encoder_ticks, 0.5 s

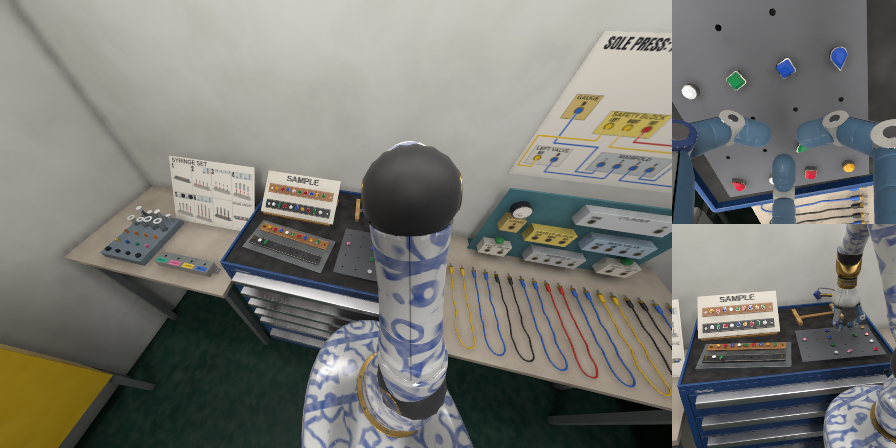R joints -29 17 -51 120 18 50 35, 416 -100 1024, 0 0 -100, 38 -93 0, 22, tips 0 -19 133, 17 10 133, -16 9 132. Torso joints 581. Base. Camera 18 138 1604, 66 -11 -74, -17 -99 0
1718,2245,1465,3416,2254,2617,2448,22,0,-19,133,17,10,133,-16,9,132,581,0,0,2048

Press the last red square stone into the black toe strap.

1880,2300,1461,3407,2311,2600,2255,22,0,-19,133,16,10,132,-16,9,132,582,0,0,2048
